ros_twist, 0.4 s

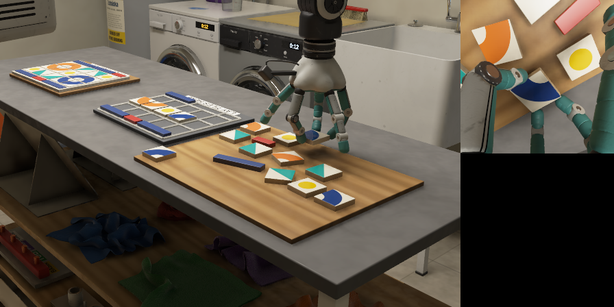R 592 -322 49, 1 0 -100, 95 -31 1, 50, tips 0 -33 147, 103 -34 137, 19 27 147, -19 27 146, -103 -33 137. Base. Camera -452 -782 436, 79 49 -36, 53 -85 1

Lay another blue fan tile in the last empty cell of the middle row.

twist: {linear: {x: -0.002, y: 0.146, z: 0.028}, angular: {x: 0.00, y: 0.00, z: 0.00}}
gripper: {position: 0.035}
thumb: {thumb_x: 0.000, thumb_y: 0.000, thumb_z: 0.000}
index: {index_x: 0.007, index_y: -0.003, index_z: -0.007}
middle: {middle_x: 0.000, middle_y: 0.000, middle_z: 0.000}
ring: {ring_x: 0.000, ring_y: 0.000, ring_z: 0.000}
little: {little_x: 0.000, little_y: 0.000, little_z: 0.000}
cmd_vel: {linear: {x: 0.000, y: 0.000}, angular: {z: 0.000}}
